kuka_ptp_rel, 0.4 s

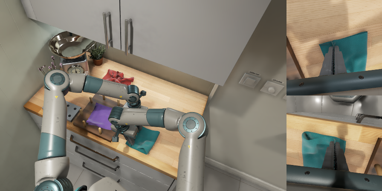R joints 111 -10 -108 96 -73 82 -80, 472 123 25, 8 -24 -97, 3 97 -24, 3. L joints 112 34 -118 106 -65 61 59, 572 122 25, -7 -24 -97, -1 -97 24, 4. Torso joints 651. Base. Camera 17 -78 1092, 57 20 -79, 41 -91 6

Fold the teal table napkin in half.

R: PTP_REL {A1 0.33, A2 0.15, A3 -0.37, A4 0.29, A5 0.23, A6 -0.45, A7 -0.09}
R: GRIP(0.0)
L: PTP_REL {A1 -0.05, A2 -0.03, A3 0.01, A4 -0.09, A5 0.00, A6 0.01, A7 -0.05}
L: GRIP(2.8)
